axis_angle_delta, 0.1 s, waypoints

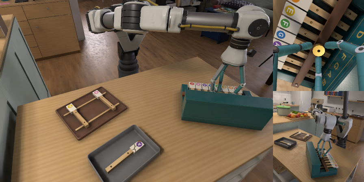R 689 156 74, 7 -5 -100, 82 -56 9, 32, tips 0 -22 199, 19 11 199, -19 11 199. Base. Camera 1036 -367 536, -70 29 -65, 39 92 0

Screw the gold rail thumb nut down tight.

position: 0.1 0.0 0.1; rotation: -0.19 -0.04 0.98 43.1; gripper: 3.1; thumb: 0.0 0.0 0.0; index: 0.0 0.0 0.0; middle: 0.0 0.0 0.0
base: 0.0 0.0 0.0
